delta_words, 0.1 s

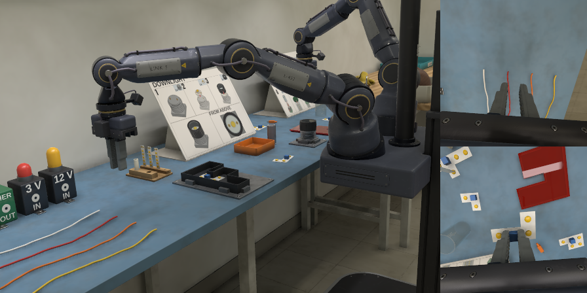R 338 343 2021, 0 100 0, -73 0 -69, 13. L -265 343 1115, 0 100 0, 78 0 -62, 18. Base. Camera 486, -2 27 96, 100 6 0

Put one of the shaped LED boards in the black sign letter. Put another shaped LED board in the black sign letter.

R away 1 close 6 L away 1 tipaway 0 B503553500
